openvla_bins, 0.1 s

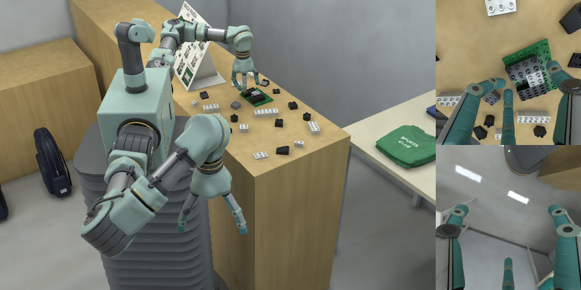R -10 166 1125, 5 80 60, 91 -29 30, 142, tips 0 -82 147, 71 41 147, -71 41 147. L 111 -247 2077, 5 81 59, 82 -37 44, 55, tips 0 78 146, 12 -7 146, -12 -7 146. Base. Camera 2048, -5 -80 -59

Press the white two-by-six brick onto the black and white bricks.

128 128 128 128 128 128 255 128 128 128 128 128 128 128 128 128 137 137 115 126 106 112 99 128 128 128 128 128 128 128 128 128 128 128 128
